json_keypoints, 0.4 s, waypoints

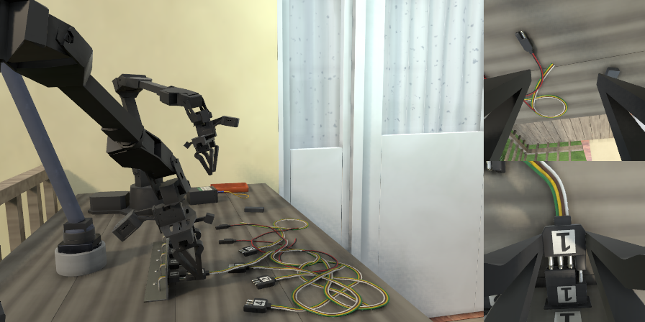R 254 -125 37, 25 3 -97, 11 -99 0, 32. L 278 299 156, 24 -3 -97, 15 99 0, 53. Camera 310 -795 332, 5 99 -14, 100 -5 -2
{"right": {"points": [223.8, -129.2, 153.2, 251.0, -99.4, 37.2, 256.8, -151.4, 37.0]}, "left": {"points": [249.5, 303.2, 272.0, 283.8, 335.3, 155.7, 272.5, 262.9, 155.4]}}

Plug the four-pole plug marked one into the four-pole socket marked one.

{"right": {"points": [221.2, -128.9, 153.0, 248.7, -104.1, 37.0, 253.7, -146.0, 36.9]}, "left": {"points": [249.6, 303.1, 272.1, 283.8, 335.0, 155.8, 272.7, 263.0, 155.6]}}
